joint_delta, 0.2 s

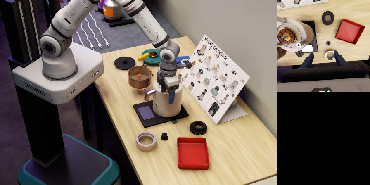R joints -15 32 108 0 40 -41, 557 132 220, 1 0 -100, 82 -57 1, 69. Torso joints 574. Base. Camera 1201 -1017 1343, -43 63 -64, 82 57 0

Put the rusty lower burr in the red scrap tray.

R454461504501537544500 B500500500
